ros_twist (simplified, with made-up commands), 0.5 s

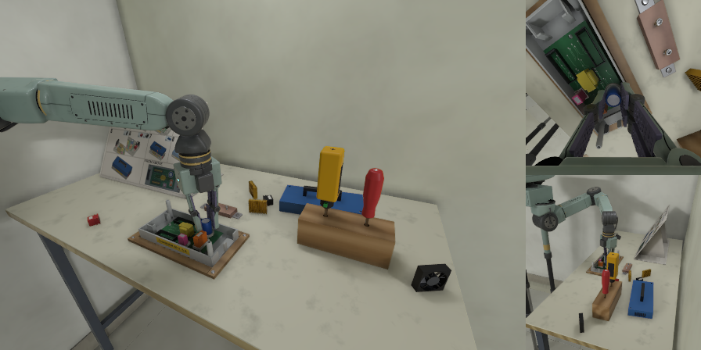R 611 1 851, 0 1 -100, 87 -49 0, 23. Base. Camera 274 -333 1182, 80 42 -43, 46 -89 -3

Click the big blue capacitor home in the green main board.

twist: {linear: {x: 0.000, y: 0.000, z: -0.004}, angular: {x: 0.00, y: 0.00, z: 0.00}}
gripper: {position: 0.033}
cmd_vel: {linear: {x: 0.000, y: 0.000}, angular: {z: 0.000}}
